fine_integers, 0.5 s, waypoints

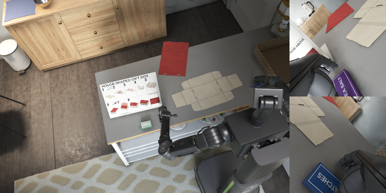R 486 -415 776, 2 0 -100, 99 11 2, 74, tips 13 -6 104, 18 81 106, 4 81 106, -11 80 102, -23 79 90. L 509 338 776, 2 0 -100, -99 15 -3, 81, tips 13 10 103, 18 -87 105, 3 -88 105, -11 -87 102, -23 -85 87. Base. Camera -323 552 2518, 51 -6 -86, -30 -95 -12
48584,-41474,77602,20801,23315,243,7367,1287,-568,10439,1778,8057,10561,371,8059,10586,-1088,8021,10242,-2313,7904,8997,50949,33810,77553,-20393,23673,-290,8060,1305,1011,10324,1779,-8704,10496,328,-8817,10539,-1055,-8727,10247,-2332,-8480,8731,0,0,0

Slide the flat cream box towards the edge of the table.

54702,-34640,79534,20470,23496,-148,8042,1294,-1038,10348,1774,8921,10456,373,9004,10572,-1090,9023,10245,-2313,8704,8597,56101,26049,79493,-20149,23737,143,8060,1311,1118,10295,1769,-8910,10423,335,-8938,10527,-1050,-8932,10243,-2332,-8734,8583,-6,-22,0
